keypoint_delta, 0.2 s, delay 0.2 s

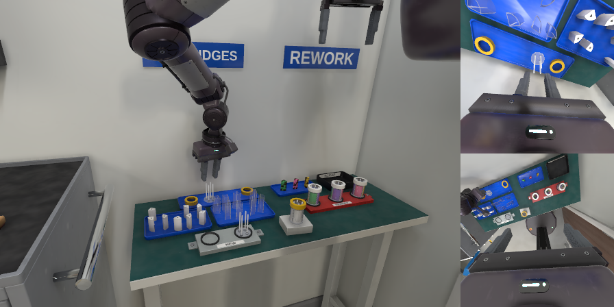R 286 -57 683, 0 100 0, 100 0 8, 110. L -61 345 738, -11 98 17, -84 0 -55, 30. Base. Camera 439, 1 34 94, 100 -2 0

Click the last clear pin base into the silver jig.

R500500499 L499509501500500501500500501 B500500500
